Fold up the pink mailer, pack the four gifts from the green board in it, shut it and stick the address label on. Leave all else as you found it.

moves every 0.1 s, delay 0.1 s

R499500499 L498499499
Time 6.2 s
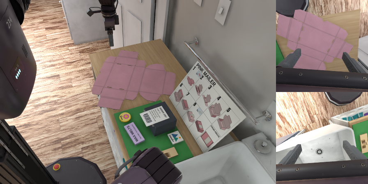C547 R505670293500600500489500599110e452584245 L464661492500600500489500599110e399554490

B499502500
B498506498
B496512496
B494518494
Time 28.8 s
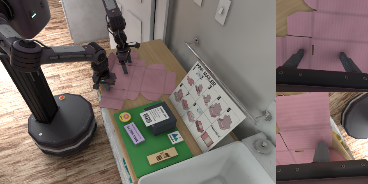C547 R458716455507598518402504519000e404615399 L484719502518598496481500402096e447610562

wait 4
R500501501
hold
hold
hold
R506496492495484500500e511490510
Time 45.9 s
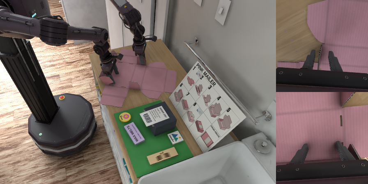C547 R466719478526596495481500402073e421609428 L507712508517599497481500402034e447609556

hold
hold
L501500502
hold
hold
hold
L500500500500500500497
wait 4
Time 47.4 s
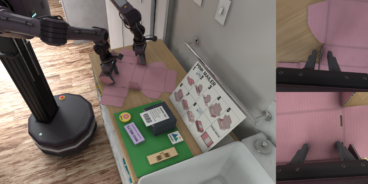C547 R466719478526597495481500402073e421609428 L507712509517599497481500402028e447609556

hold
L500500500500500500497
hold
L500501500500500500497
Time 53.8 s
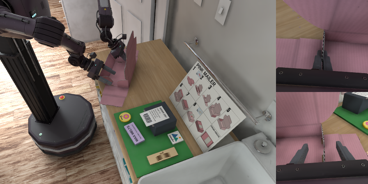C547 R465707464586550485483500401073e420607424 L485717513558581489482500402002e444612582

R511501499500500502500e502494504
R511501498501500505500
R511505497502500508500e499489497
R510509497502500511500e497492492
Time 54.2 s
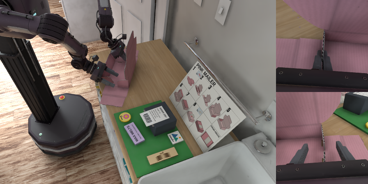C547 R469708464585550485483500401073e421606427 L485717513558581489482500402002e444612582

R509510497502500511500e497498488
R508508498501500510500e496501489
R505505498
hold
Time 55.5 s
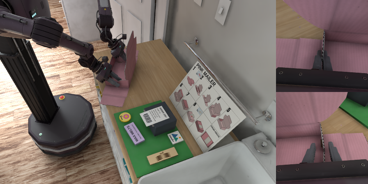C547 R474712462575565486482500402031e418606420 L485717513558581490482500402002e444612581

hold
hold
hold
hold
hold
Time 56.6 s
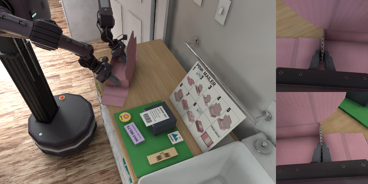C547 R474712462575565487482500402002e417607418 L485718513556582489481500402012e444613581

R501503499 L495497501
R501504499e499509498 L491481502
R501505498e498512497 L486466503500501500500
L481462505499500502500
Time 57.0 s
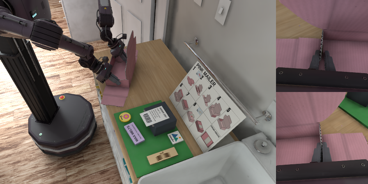C547 R474712463575565487483501401002e417607417 L483715514556582489481500402012e443611583

L473470511499500505500
L463482518498499509500e490487525
L456489522497499511500e486489529
L454491523497500512500
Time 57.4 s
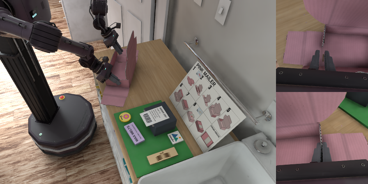C547 R474712462575565487482500402002e417608417 L471702519550586487481496402012e440604593

L463502517497500512500
L480521506496500511500
L494536497496500509500
L504541492496500507500
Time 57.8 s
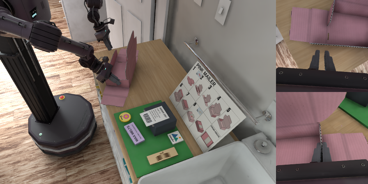C547 R474712462575565487482501402002e417608417 L456704526534592482482488402012e433604604

L515532499497501505500
L527515517e495502508
L531503519e496495507
R499505499 L527499502
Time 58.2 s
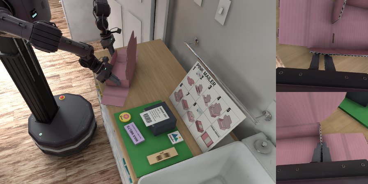C547 R474712462575565487482501402002e417608417 L463717527527594479483483403012e433610604

L523496483
L521491472
L515487470
L505486472
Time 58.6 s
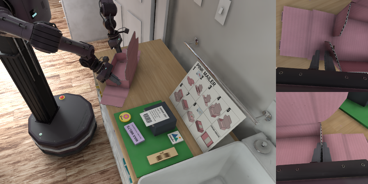C547 R475712462575565485480500402002e417609416 L473715523527594479483483403012e437609598

L495489476
L487495481
L483499484
L482500486
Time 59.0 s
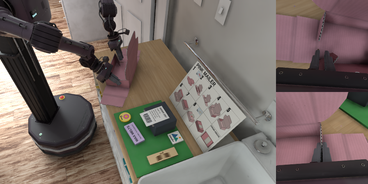C547 R475712462575565486481500402002e417609417 L473711513527594478483483403012e441608591

L485500485e506500487
L489500483
L492500485
L495500492
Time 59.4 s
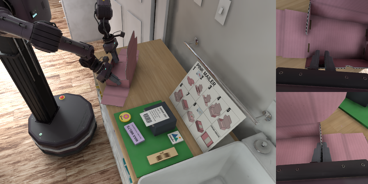C547 R475712463575565487482500402002e417608417 L467711506527594478483483403013e443609586

L502501505
L513501520
L522501530
L523502528
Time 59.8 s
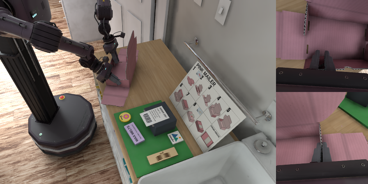C547 R475712463575565487482501402002e417608417 L469711508527594479483483403012e442609588

L513507527
L499510527
L492509521e492502516
L495504510e497499506
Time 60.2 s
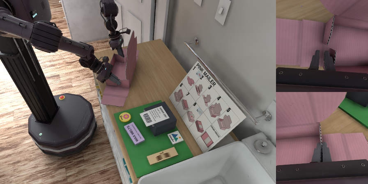C547 R475712463575565487482500402002e417608417 L474714520527594478483483403012e438609597

hold
L500500499
hold
hold
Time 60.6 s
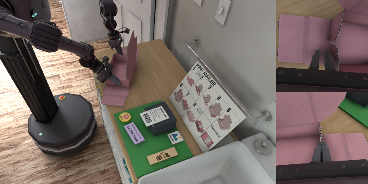C547 R475712463575565487482500402002e417608417 L473715523527594478483483403012e437609598

hold
L499499499
L499499498
hold
hold
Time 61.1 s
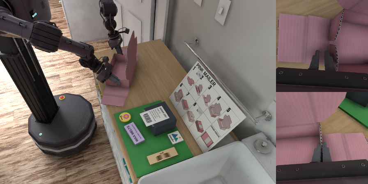C547 R475712463575564486482500402002e417608417 L473715522527594478483483403012e437609598

L499500500
L501499503501500501497
L509494519506501505506
L519490536511501510500
L525492543511501512500
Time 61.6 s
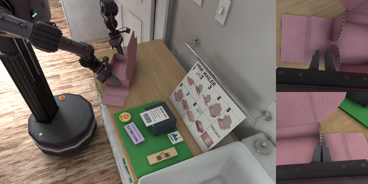C547 R475712463575564486482500402002e417608417 L475714526524595482482486403012e437607598

L529497542509501511500
L531501541508501510500e509495482
L531504538507500510500
L524510528505500507500
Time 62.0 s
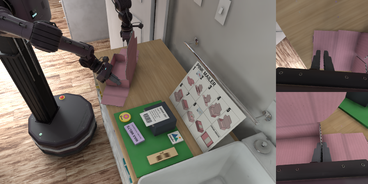C547 R475712463575564486482500402002e417608417 L487713545508600495482497402008e439604594

L514516517503500504500e508520485
L505512508
hold
L500499499
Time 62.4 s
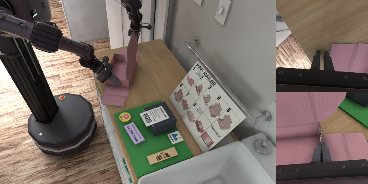C547 R475712463575564486482500402002e417608417 L495718554500600500483500402008e442609589

hold
L500500499
L500504498
L501508496
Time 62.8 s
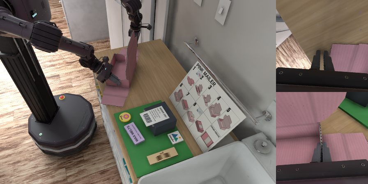C547 R475712463575564486482500402002e417608417 L495718553500600500483500402008e442609589

L500506493
L498501492
L498499492
L499496495
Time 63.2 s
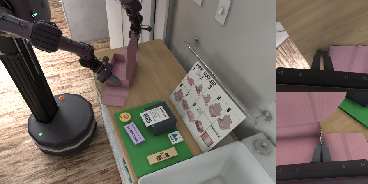C547 R475712463575564486482500402002e417608417 L495720552500600500483501401008e442610587

L499490495
L498485494
L497482491
L497480488
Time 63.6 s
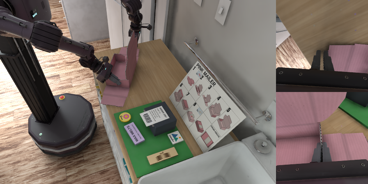C547 R475712463575564486482500402002e417608417 L495716551501600501483501401007e442608587

L496481485
L496482482
L495484479
L495487477
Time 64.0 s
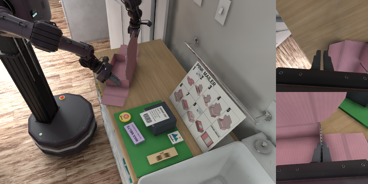C547 R475712462575564486482500402002e417608417 L494708546501600501483501401007e442604587

L495491476
L495494479
L498496495495500498500
L501498513490500496500
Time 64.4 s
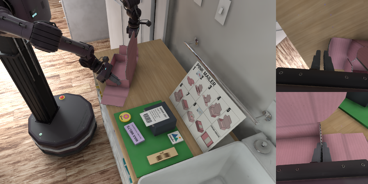C547 R475712462575564486482500402002e417608417 L493703538501600500483500402008e443603584

L504508527487500495500
L505521531486499495500
L503532525485499495500
L501533513485498494500
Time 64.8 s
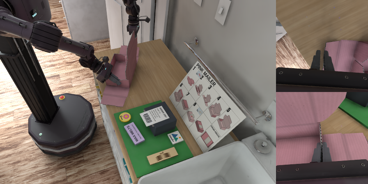C547 R475712462575564486482500402002e417608417 L495709549508598481483482403008e436606600

L498519496485497493500
L496500481485497493500
L495485474485497494500
L495479473485497496500e489499512
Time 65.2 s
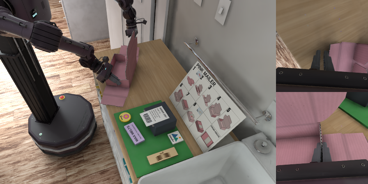C547 R475712462575564486482500402002e417608417 L494715547518590460484462409008e428613610

L495479474486497496500
L495480476487497497500
L495483476488498498500
L495487478489499499500
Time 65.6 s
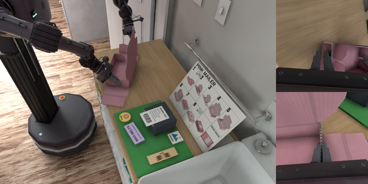C547 R475712462575564486482500402002e417608416 L492706536525579443486445418008e423613616

L497492486493499500500
hold
hold
hold
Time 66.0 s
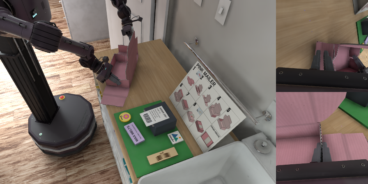C547 R475712462575564486482500402002e417608416 L492703532526574437487439422008e422614617

L499500499500501500540
L499500499500501500540
L499500499500500500540
L499500498500500500540
L499499498500500500540
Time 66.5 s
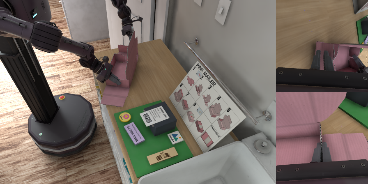C547 R475712462575564486482500402002e417608416 L492704532525574437486439422008e422615617

L499499499500500500531
hold
hold
L499502492499498498500
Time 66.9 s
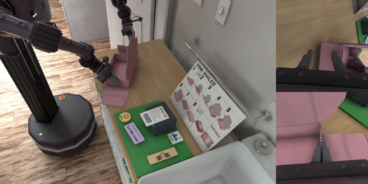C547 R475712462575564486482500402002e417608417 L491703532526574437486438422050e422615617

L499506479496495494500
L498505472496493490500
L498500472498492488500
L497495473501491488500
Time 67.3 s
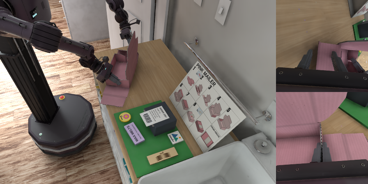C547 R475712462575564486481500402002e417609416 L491705525536568436486436424050e422618616

L496493474504491488500
L496494475508493489500
L496496477513496491500
L497499482516498493500e520499478
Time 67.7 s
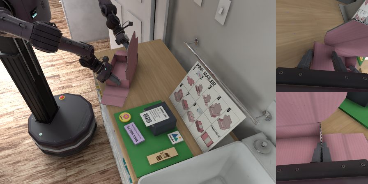C547 R475712462575564486481500402002e417609416 L490703514555564446485443419051e424621613

L499501489517499495500e520496477
L500503495518500496500
L500504497519500497500
L500506498518500497500
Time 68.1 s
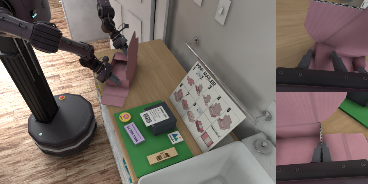C547 R475712462575564486481500402002e417609416 L489703509561570463483467407050e432620604

L500507498518500497500
L500508499517500497500
L500509499513500498500
L500508499508500499500
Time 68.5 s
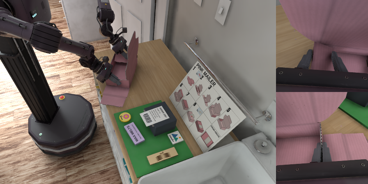C547 R475712462575564486481500402002e417609416 L489706508565574482482493402050e439622592

L499504500
L499502500501500500500
hold
L500500500
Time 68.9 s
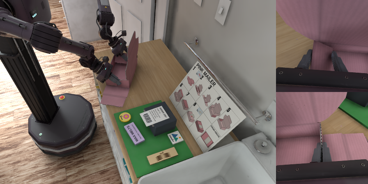C547 R475712462575564486481500402002e417609416 L489708508566574488482500402050e440623588

L500502502500500500460
L501506505500500500460
L501508507500500500460
L501507507
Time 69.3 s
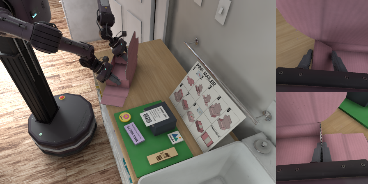C547 R475712462575564486481500402002e417609416 L490709509566574487481500402042e440623589

L501505506501500500490
L500504505501500500490
L500504504501499500491
L500504504501499501491
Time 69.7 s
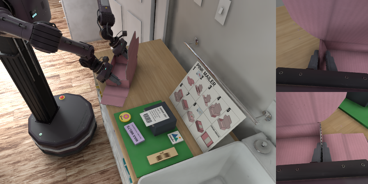C547 R475712462575564486481500402002e417609417 L490710511566574487481499402018e439623591

L500502503501500501475
L501500504
L501499503501499499500
hold
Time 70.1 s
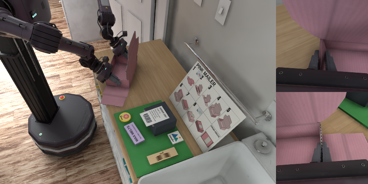C547 R475712462575564486481500402002e417609416 L490711512565575487481499402015e439623591

hold
hold
hold
hold
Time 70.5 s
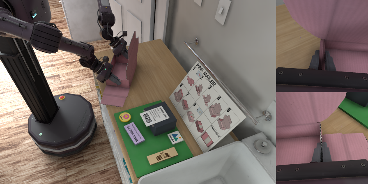C547 R475712462575564486481500402002e417609417 L490711512565575487481500402013e439623591

hold
L501498501
L501496501
hold
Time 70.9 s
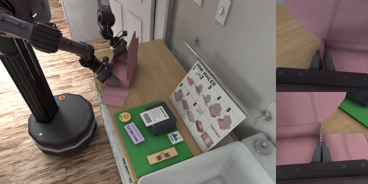C547 R475712462575564486481501402002e417609416 L490711512565575488481500402011e439623592

hold
hold
hold
hold
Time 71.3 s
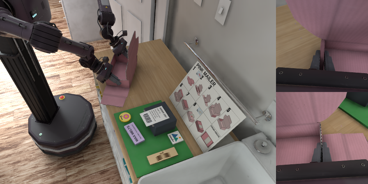C547 R475712462575564486481501402002e417609416 L490710512565575488481500402010e439622592

hold
hold
hold
hold
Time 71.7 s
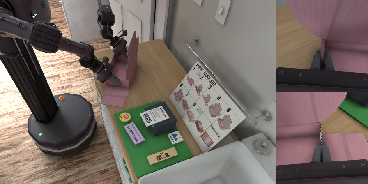C547 R475712462575564486481501402002e417609416 L490710512565575488481500402009e439622592

hold
hold
hold
hold
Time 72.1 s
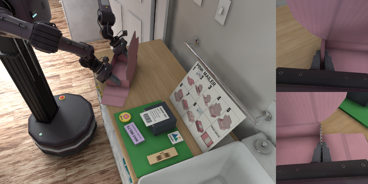C547 R475712462575564486481501402002e417609416 L490710512565575488481501402008e439622592

hold
hold
L500507500499499499506
L500515500
